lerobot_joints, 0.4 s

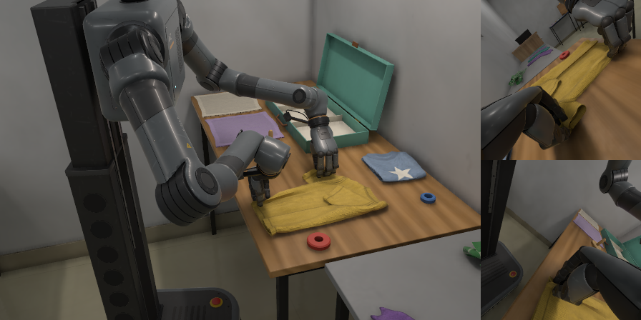R joints 23 51 -68 123 61 -51 -40, 314 -27 18, 2 0 -100, -25 97 0, 1, tips 16 36 124, 24 53 125, 6 53 125, -14 58 121. L joints 18 35 -35 97 64 -62 -45, 508 112 18, 0 -1 -100, -24 97 -1, 8, tips 17 -32 123, 24 -58 125, 6 -56 125, -13 -56 121. Torso joints 720. Base. Camera 298 -1072 725, -2 88 -48, 100 0 -5
{"right_j1.pos": 22.8, "right_j2.pos": 50.7, "right_j3.pos": -67.8, "right_j4.pos": 123.5, "right_j5.pos": 60.9, "right_j6.pos": -51.1, "right_j7.pos": -40.1, "right_grip.pos": 1, "right_thumb_x.pos": 16.1, "right_thumb_y.pos": 36.0, "right_thumb_z.pos": 124.2, "right_index_x.pos": 24.0, "right_index_y.pos": 53.3, "right_index_z.pos": 125.3, "right_middle_x.pos": 5.6, "right_middle_y.pos": 53.4, "right_middle_z.pos": 125.2, "right_ring_x.pos": -13.6, "right_ring_y.pos": 58.4, "right_ring_z.pos": 120.8, "left_j1.pos": 17.7, "left_j2.pos": 35.2, "left_j3.pos": -35.3, "left_j4.pos": 97.0, "left_j5.pos": 64.3, "left_j6.pos": -62.0, "left_j7.pos": -44.7, "left_grip.pos": 8, "left_thumb_x.pos": 17.0, "left_thumb_y.pos": -32.3, "left_thumb_z.pos": 123.4, "left_index_x.pos": 24.4, "left_index_y.pos": -57.6, "left_index_z.pos": 124.9, "left_middle_x.pos": 5.6, "left_middle_y.pos": -56.3, "left_middle_z.pos": 124.5, "left_ring_x.pos": -13.4, "left_ring_y.pos": -56.2, "left_ring_z.pos": 121.2, "t1.pos": 720.5, "forward.pos": 0.0, "left.pos": 0.0, "turn_left.pos": 0.0}

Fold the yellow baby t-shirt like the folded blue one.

{"right_j1.pos": 22.8, "right_j2.pos": 51.0, "right_j3.pos": -67.6, "right_j4.pos": 123.2, "right_j5.pos": 61.7, "right_j6.pos": -50.9, "right_j7.pos": -40.7, "right_grip.pos": 0, "right_thumb_x.pos": 20.4, "right_thumb_y.pos": 66.1, "right_thumb_z.pos": 111.0, "right_index_x.pos": 22.4, "right_index_y.pos": 34.0, "right_index_z.pos": 117.3, "right_middle_x.pos": 5.6, "right_middle_y.pos": 42.6, "right_middle_z.pos": 120.3, "right_ring_x.pos": -12.4, "right_ring_y.pos": 47.9, "right_ring_z.pos": 120.8, "left_j1.pos": 18.1, "left_j2.pos": 34.8, "left_j3.pos": -35.7, "left_j4.pos": 96.3, "left_j5.pos": 63.9, "left_j6.pos": -61.9, "left_j7.pos": -44.5, "left_grip.pos": 0, "left_thumb_x.pos": 17.0, "left_thumb_y.pos": -39.4, "left_thumb_z.pos": 123.5, "left_index_x.pos": 23.1, "left_index_y.pos": -48.4, "left_index_z.pos": 124.2, "left_middle_x.pos": 5.6, "left_middle_y.pos": -48.3, "left_middle_z.pos": 124.7, "left_ring_x.pos": -12.7, "left_ring_y.pos": -48.7, "left_ring_z.pos": 121.2, "t1.pos": 720.2, "forward.pos": 0.0, "left.pos": 0.0, "turn_left.pos": 0.0}
